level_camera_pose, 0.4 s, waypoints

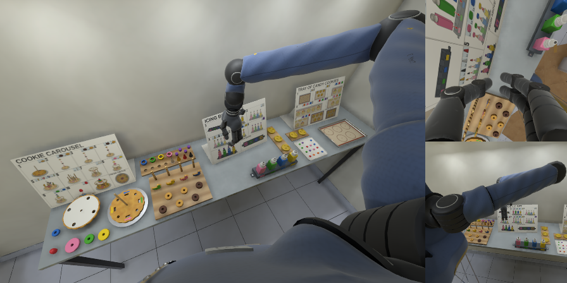R 88 657 558, 0 100 0, 61 0 -79, 15, tips 0 -19 177, 15 18 178, -15 18 178. Base. Head -15 50. Camera 881, 0 77 64, 100 0 0
R522664390500600500561500421015t500500500i500500500m500500500 B500500500 E500500

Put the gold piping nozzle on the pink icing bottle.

R486670390500600500573500431014i500499500 E501500
